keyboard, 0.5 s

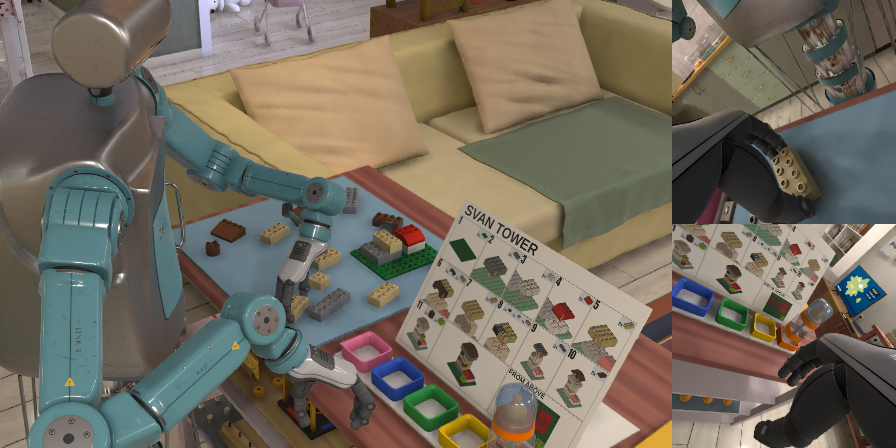R -3 905 998, 0 100 0, 100 0 8, 57, tips 15 10 124, 21 83 125, 4 83 125. L -76 1025 1450, 1 100 0, 43 0 90, 57, tips 16 -10 125, 21 -82 125, 4 -82 125. Base. Camera 1852, 0 50 87, 100 -1 0

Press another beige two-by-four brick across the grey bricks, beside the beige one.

L> d7 r24 w9 q3 x15 thumb -2 7 2 index 1 -6 2 middle 0 -3 1
